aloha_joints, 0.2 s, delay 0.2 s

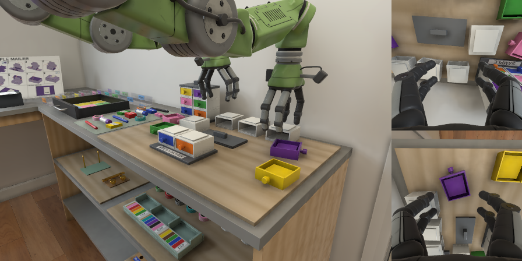R joints 1 28 33 42 47 -129 -136, 631 -203 92, -1 1 -100, -100 -3 1, 86, tips 18 -51 147, 18 50 147, -18 51 147, -18 -51 147. L joints -14 42 13 53 137 128 62, 663 41 132, 9 -6 -99, -4 100 -6, 81, tips 18 49 147, 18 -49 147, -18 -48 147, -18 49 147. Torso joints 708. Base. Camera 56 -479 275, 66 69 -32, 72 -70 -2
[-0.250, 0.742, 0.224, 0.922, 2.383, 2.228, 1.079, 0.65, 0.018, 0.049, 0.147, 0.018, -0.049, 0.147, -0.018, -0.048, 0.147, -0.018, 0.049, 0.147, 0.013, 0.489, 0.575, 0.724, 0.814, -2.249, -2.373, 0.68, 0.018, -0.051, 0.147, 0.018, 0.050, 0.147, -0.018, 0.051, 0.147, -0.018, -0.051, 0.147, 0.708, 0.000, 0.000, 0.000]

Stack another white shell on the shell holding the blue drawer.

[-0.250, 0.742, 0.223, 0.921, 2.383, 2.228, 1.079, 0.65, 0.018, 0.049, 0.147, 0.018, -0.049, 0.147, -0.018, -0.049, 0.147, -0.018, 0.049, 0.147, 0.004, 0.541, 0.532, 0.697, 0.789, -2.211, -2.395, 0.68, 0.018, -0.051, 0.147, 0.018, 0.051, 0.147, -0.018, 0.050, 0.146, -0.018, -0.051, 0.147, 0.708, 0.000, 0.000, 0.000]
